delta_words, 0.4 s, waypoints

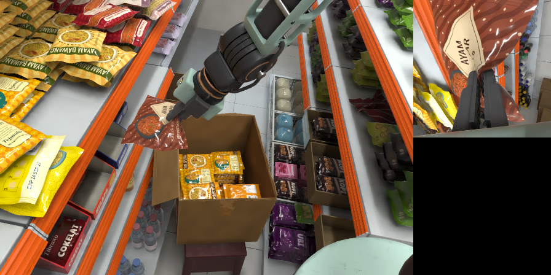R -38 450 475, -57 82 8, 81 57 -11, 5. Camera 1543, 7 71 70, 100 -9 0

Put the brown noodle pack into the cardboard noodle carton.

R right 65 down 90 away 112 ccw 8 open 1
